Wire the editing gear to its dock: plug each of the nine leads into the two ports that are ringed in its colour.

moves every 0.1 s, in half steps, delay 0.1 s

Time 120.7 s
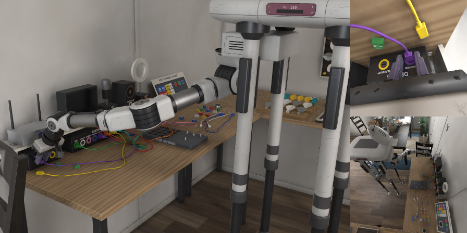C518 R370662595453582532445500417027e481597546

R517468486
R528448477
R533442473500498500503
R527456468500486500500
R514480464502476499506
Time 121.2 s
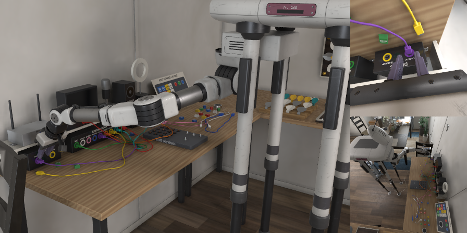C518 R376652590452582531446500416027e487590535

R499506467502470499500e508486487
R490520471500468500506e500492500
R489522481500474500500e494498506
R492518488500484500500e494500506
R496508493499492498500e496498505
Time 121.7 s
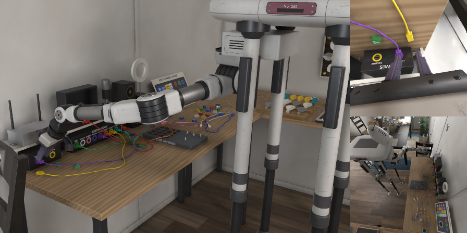C518 R375654583446582518469501405033e487589534

hold
hold
hold
R497522499500502500500
R496542498500504500500
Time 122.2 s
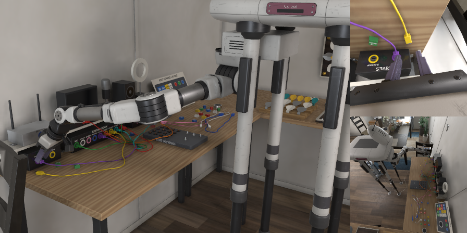C518 R375656582446582517470500405033e487589535

R496556498500504500500
R496554498
R497548499
R500538500e498516508
R500522500e496502505
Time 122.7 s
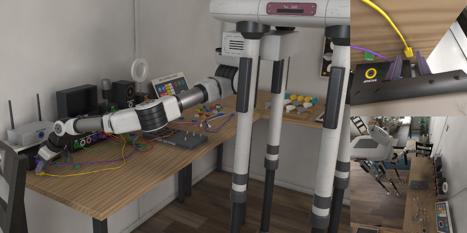C518 R374669582446582518468500405033e486597538

hold
hold
R502506499500500500466
hold
hold
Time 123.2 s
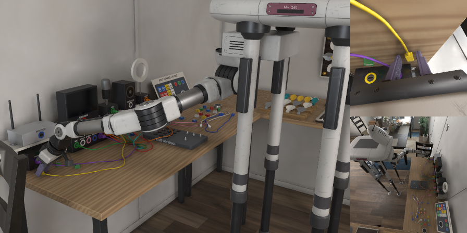C518 R374669582445582518468500405028e486596538

hold
hold
hold
hold
hold
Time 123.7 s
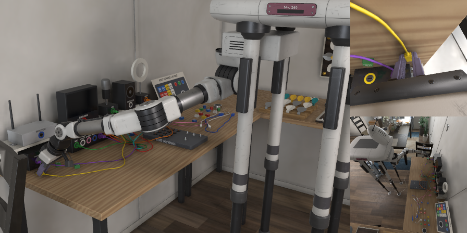C518 R374669581445582518468499405016e486596538

R501486504
R502466506501502497500
R509436506500506500500
R522420512500510500500
R537416526500518500500e518456466
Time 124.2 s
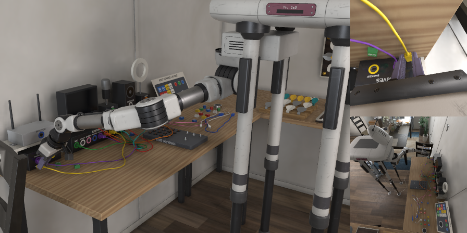C518 R376658583447582520465500406016e488591534

R546426544502524499500e519460471
R553450565502526499500e511468481
R551476579500522500500
R537510577500518500500
R519536562500512500500
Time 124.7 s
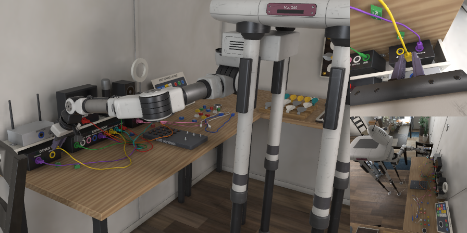C518 R388648599451582530447500415016e490585531

R503556541502508499500
R492560524
R488550511500500500500e490526521
R490538507e493512514
R495520503
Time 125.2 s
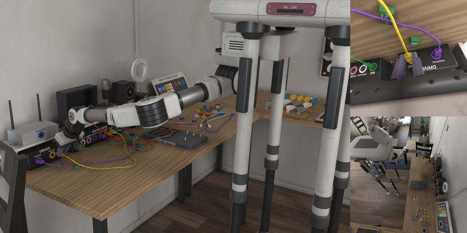C518 R387661606453582532445500417016e487592536

hold
R500498500
hold
R498500501
R489504505
R479506509
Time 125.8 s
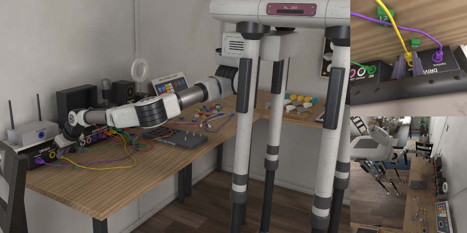C518 R386662606453582532445500417016e486593537

R475504509
R478502510
R481502511501500502500
R480500513
R475502517502500503500
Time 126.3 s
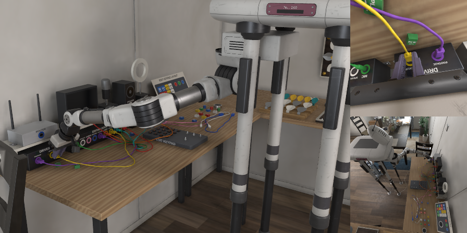C518 R381662608453582532445501417016e483594542

R470502520
R475502517502498506500
hold
R478500514503500508500
hold
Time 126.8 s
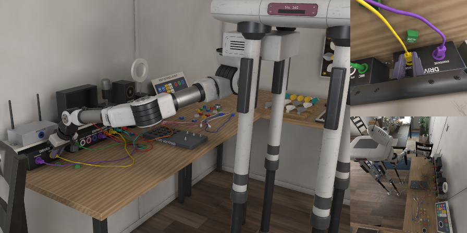C518 R380663609454583531445501416016e482595544

R480500513
R488500508502500506500
R497500502502500503511
R498500501
hold
R499500503499500503500
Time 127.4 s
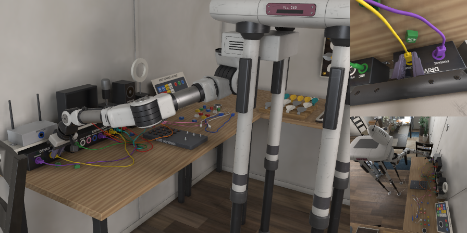C518 R380663609453583532445501417017e482595544

hold
R500500500
R501498497e501492497
R508484494
R518466488
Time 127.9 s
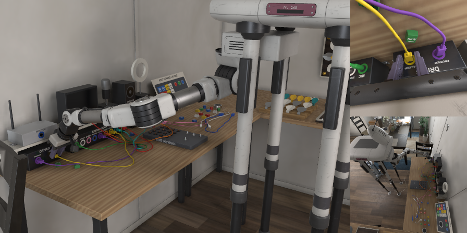C518 R381662609453582531445500416027e482593543

R530448480
R540438481500504500500
R558434500502514499500e528460452
R572436524501526497500
R589444554498538497500
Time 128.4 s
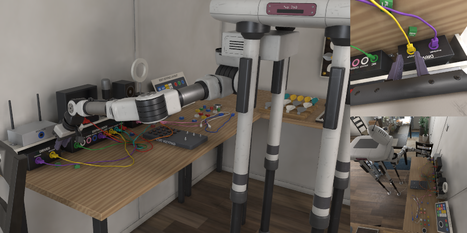C518 R391648607455582534440500420027e489585532

R599452576498548497500e512480485
R604460587498552497500e502482496
R604462587498554497500e497482502
R606468590496556498500e489492512
R608474589496556498500e485496517
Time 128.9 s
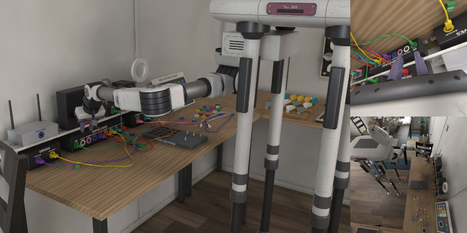C518 R419636629477584548410500456027e490580530

R608480589496556498500e479494523
R608484586496556498503e473496532
R608488586497556499500e471502539
R608492586497554499500e468504545
R610496585497554499500e462504559
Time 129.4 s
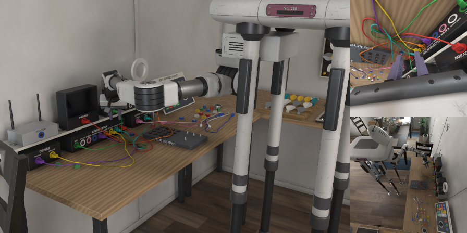C518 R444632649500586551400500500027e483579539

R609500584497554499500e461504567
R609500584497556499500e461504574
R608498582496556501500e460502587
R608500582497554502500e461500593
R605500582497554502500e465502603
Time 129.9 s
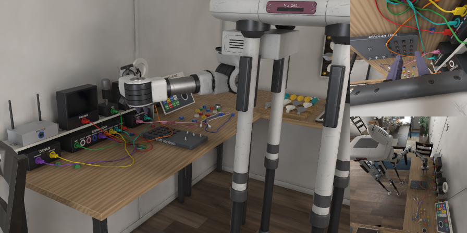C518 R472632671523588542412500547030e472580560

R605496581497554502500e470500614
R605494582498556501500e477500621
R605500579498554501500e486500630
R602498577498554504500e494498629
R593498570498548504500e504498625
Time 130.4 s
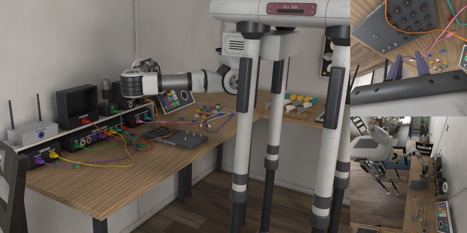C518 R502631694538590522449501586030e467580592

R579496560499542503500e509496604
R556498544501530502500
R536498529501520502500
R517498515
R506500506
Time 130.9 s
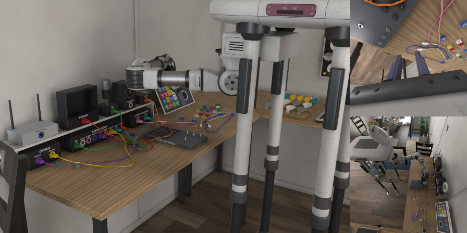C518 R516631705541590512472500596030e470579610

hold
R500500500500500500500
hold
B499495500
B499487500
B500477500
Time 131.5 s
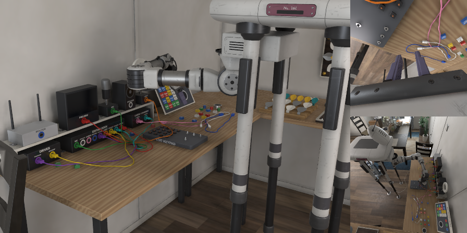C518 R517630706541590512472500596030e471579612

B501470500
B500465500
B500463500
B500463500
B500467500
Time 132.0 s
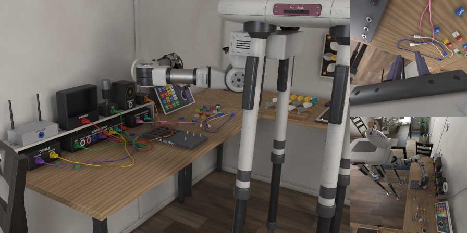C518 R526631719541591512472500596030e481579627

B500473500
B500482500
B500492500
hold
hold
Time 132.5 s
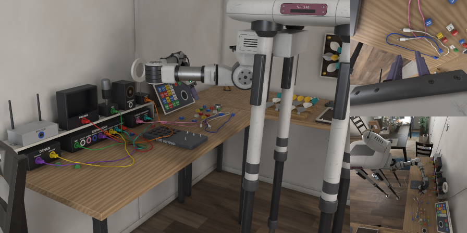C518 R531631728541591512472500596030e485579634

R503504501502510499500 B500500500
R507512503501524497500
R511522502499538496500
R511526502499550496500e513518542
R514528503501556494500
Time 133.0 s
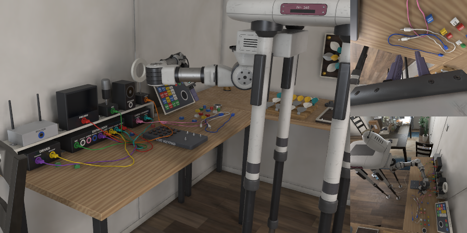C518 R533634728544589504491500600030e487583639

R514528503501558494500
R514532503498560494500
R511532502498560494500e529512565
R511530502497560495500e531506561
R509530503498560497500e534506562
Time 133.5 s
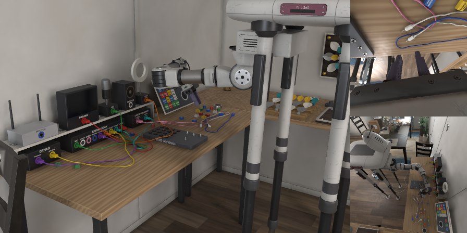C518 R536641729545587479543500590030e494588654

R509530503497560495500e537510559
R509530503497558495500e539510558
R507530503495558496500e542502559
R507530503496560498500e542482559
R505528504496558498500e543482558
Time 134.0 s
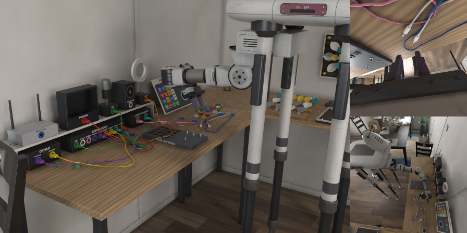C518 R538649730531584455583500556030e504588670

R503526505496552498500e540492545
R503520505496540498500
R502514503497528499500
R501506502500514500500
R500502500
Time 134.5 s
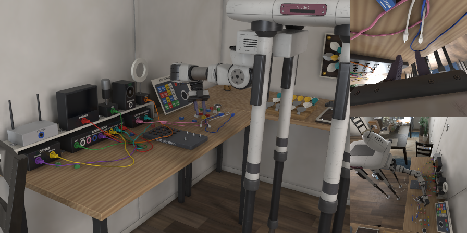C518 R539654731513582444597500522030e511588678

R500500500500500500500
R500500500
hold
R500500500500500500497
R500506500500506500497
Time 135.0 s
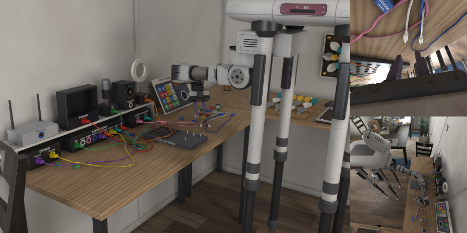C518 R539654731512582444598500522030e511588678

R500514500500512500500
R501524497500522500500
R501530497500528500496
R503534498500532500500
R502534499500530500500e517504515
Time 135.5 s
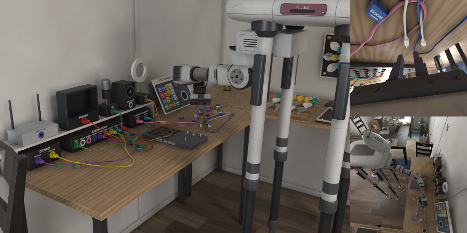C518 R540661731500582442600500499023e514590680

R502538499500524500500
R500540500500516500500
R499540498
R500532500
R500518500
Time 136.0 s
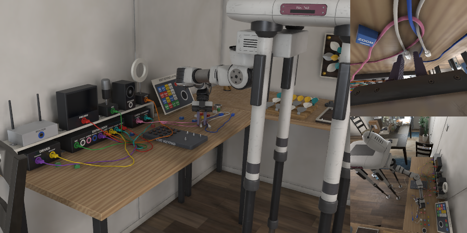C518 R539669730494582442599500490023e518594682

R502512499503500501477
hold
hold
hold
hold
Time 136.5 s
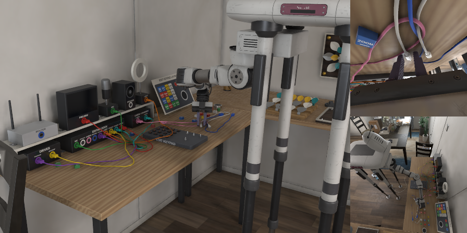C518 R540669730494582443599500489015e517594682

hold
hold
hold
R500490500
R503468501500496500500
R518438509500482500500e494470502
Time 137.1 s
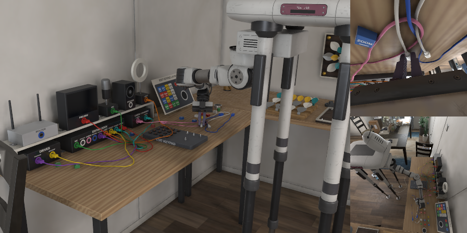C518 R540667731494582443600500490011e517593682

R538422518500468500500e502454511
R558424529500454500500e511452517
R568436534499444498500e514468517
R572442536499438498500e509480511
R569440535500438500500
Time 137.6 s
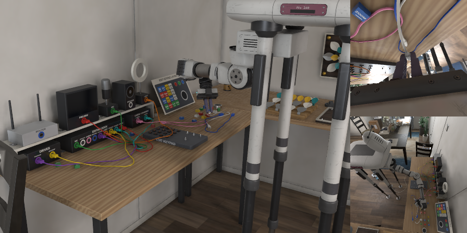C518 R554649738518582446595500531011e518583685

R565438533500438500500
R562440531500440500500e488484493
R555438528500440500500e481476486
R550436524499438498500e473476477
R545432520499438498500e469478475
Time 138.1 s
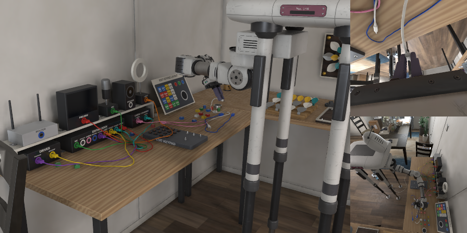C518 R571631746546582465561500580011e515578682

R538436518500438500500
R531436513500440500500
R519436507500440500500
R506444494499440498500e451460441
R490452485499438498500e445456428
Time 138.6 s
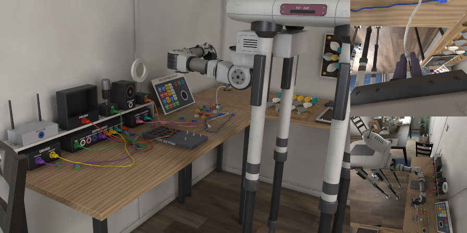C518 R576616747557582494511500599011e505570671

R472462473500438500500e441454412
R459470460500440500500e441454397
R442482445500440500500e444458384
R428486435499440498500e449452366
R415494430499440498500e461450358
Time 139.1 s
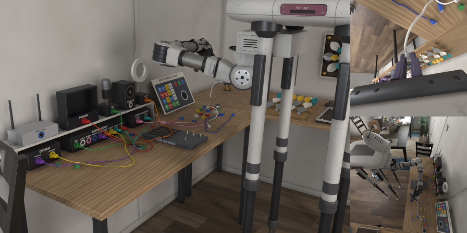C518 R564610736553582522462499593011e490558644

R406502428499440498500e474450354
R397508432500440500500e489452358
R391512438498440501500e500460367
R387516446498440501500e505484381
R382520453500440500500e507504395
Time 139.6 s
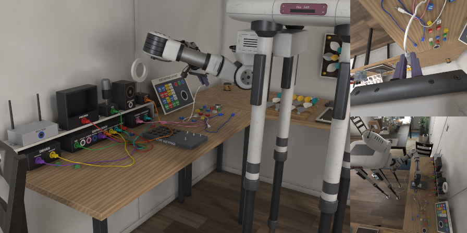C518 R538612719534582546420500559011e487548608

R378524461500440500500e508510408
R374526466499440498500e509514424
R376528472497440499500e511502445
R378528476498438501500e512490461
R387528482499438503500e504506471
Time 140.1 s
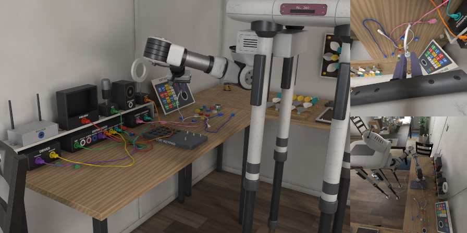C518 R506619711506582557400501509011e490550590

R393526485500438500500
R404524490500438500500
R413520493500440500500
R426520497498440501500
R432518499498438501500e488508537
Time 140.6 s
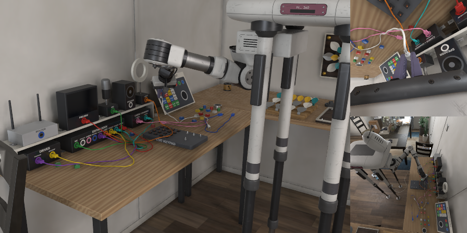C518 R480625708472582550412500452011e489553590

R441518501500438500500e487508542
R442518503500440500500e486514548
R439524509500448500500e486518555
R437532518500458500500e487522557
R440538526500474500500
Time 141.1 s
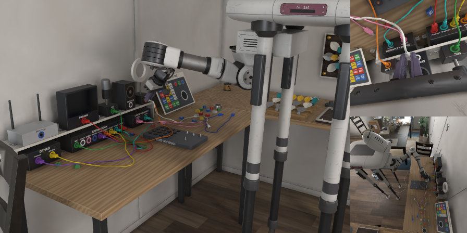C518 R464631710453582533443501418011e485557603

R447536528
R457530526500498500500
R470524520
R484514513
hold
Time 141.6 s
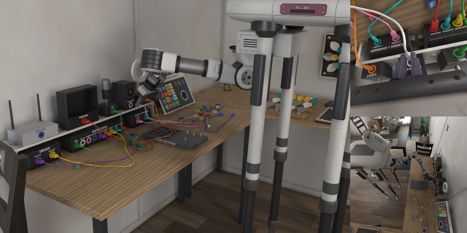C518 R455637716452582532445500417011e484564610

hold
hold
hold
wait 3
R489502509
R479506516e499504520
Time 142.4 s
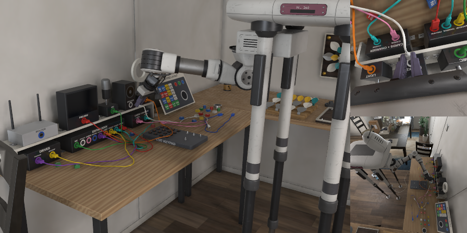C518 R455637716452582532445500417011e484564611

R478506517e499502524
R480504513
R482502512
R483500511
hold
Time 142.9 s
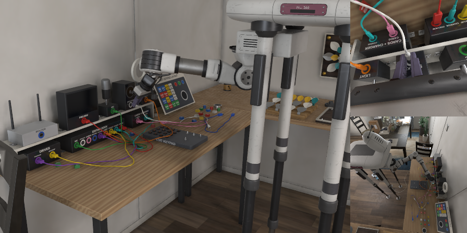C518 R450638719453582532445500417011e484565614

R494502506
hold
hold
R487502509501500502500
R478502514502500503500
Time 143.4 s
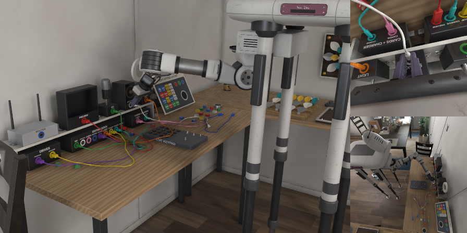C518 R449638720453582531445500417011e483565615

R472502519
R467502522503500505500
hold
R475500517
hold
